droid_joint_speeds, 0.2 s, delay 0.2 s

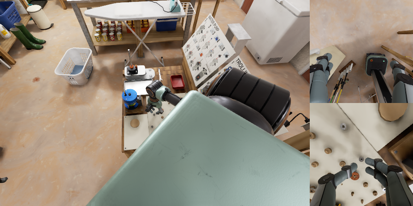R joints -3 25 82 25 -80 -11, 394 -405 869, 0 0 -100, 99 14 0, 17, tips 0 -17 144, 12 16 145, -12 16 145. L joints 30 15 84 14 -114 88, 552 336 1086, 0 0 -100, 0 -100 0, 126, tips 0 75 145, 12 -74 147, -12 -74 147. Torso joints 926. Base. Head -50 57. Camera 99 -54 1674, 35 -42 -84, -76 -64 0

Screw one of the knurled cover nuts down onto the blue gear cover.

[0.05, -0.07, -0.19, -0.06, 0.13, -0.07, 0.81, 0.000, 0.000, 0.000, 0.000, 0.000, 0.000, 0.000, 0.000, 0.000, 0.00, 0.00, 0.00, 0.00, 0.00, 0.00, 0.00, 0.000, 0.000, 0.000, 0.000, 0.000, 0.000, 0.000, 0.000, 0.000, 0.000, 0.000, 0.000, 0.00, 0.00, 0.00]
